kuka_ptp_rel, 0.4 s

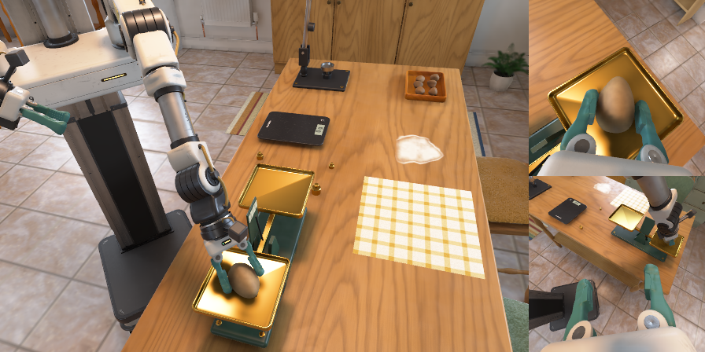R joints 34 10 33 141 75 44 21, 369 -45 358, 23 73 -64, 96 -6 27, 72. L joints -3 84 2 49 -44 11 -141, 710 153 131, 63 7 -77, -4 -99 -12, 50. Torso joints 802. Camera 1091 38 719, -68 32 -66, 47 88 -6

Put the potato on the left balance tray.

L: PTP_REL {A1 0.21, A2 1.16, A3 0.44, A4 -1.41, A5 -0.07, A6 0.29, A7 -0.39}
L: GRIP(40.5)
